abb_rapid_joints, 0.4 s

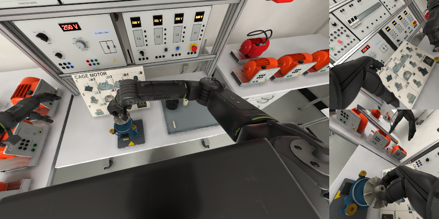R joints 63 10 -81 105 50 -67 25, 398 146 255, 0 -1 -100, 39 92 -1, 15, tips 12 26 104, 19 53 105, 5 53 105, -9 36 47, -18 35 43. L joints -27 51 39 123 84 -54 -22, 429 382 337, 38 -18 -91, -82 38 -42, 81, tips 13 10 103, 18 -89 104, 3 -90 105, -11 -90 102, -24 -88 86. Torso joints 799. Base. Camera 118 -11 722, 49 -10 -86, -20 -98 0
T_ROB_R: MoveAbsJ [63.0,10.5,-80.8,105.5,49.8,-66.8,25.1], vmax, fine, tool0;
T_ROB_R: g_MoveTo 15.1;
T_ROB_R: Set_thumb [12.3,25.5,104.2];
T_ROB_R: Set_index [19.5,53.1,104.8];
T_ROB_R: Set_middle [5.1,53.4,104.9];
T_ROB_R: Set_ring [-8.8,35.8,47.2];
T_ROB_R: Set_little [-18.4,34.8,42.5];
T_ROB_L: MoveAbsJ [-26.7,51.2,39.1,122.9,83.9,-53.8,-22.1], vmax, fine, tool0;
T_ROB_L: g_MoveTo 80.6;
T_ROB_L: Set_thumb [12.7,10.3,103.3];
T_ROB_L: Set_index [17.7,-89.0,104.3];
T_ROB_L: Set_middle [3.3,-89.5,105.3];
T_ROB_L: Set_ring [-10.6,-90.1,102.1];
T_ROB_L: Set_little [-23.6,-87.9,85.7];
Set_torso [798.6];
Set_base [0.0,0.0,0.0];

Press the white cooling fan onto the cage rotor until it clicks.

T_ROB_R: MoveAbsJ [60.9,7.9,-82.8,101.4,48.4,-63.3,22.5], vmax, fine, tool0;
T_ROB_R: g_MoveTo 0.3;
T_ROB_R: Set_thumb [13.2,39.1,100.2];
T_ROB_R: Set_index [18.5,47.3,103.0];
T_ROB_R: Set_middle [5.0,45.6,102.1];
T_ROB_R: Set_ring [-8.5,35.6,47.0];
T_ROB_R: Set_little [-18.1,34.9,42.5];
T_ROB_L: MoveAbsJ [-26.6,51.3,39.2,123.0,83.9,-53.9,-22.0], vmax, fine, tool0;
T_ROB_L: Set_thumb [12.6,10.3,103.3];
Set_base [0.0,-0.1,0.0];
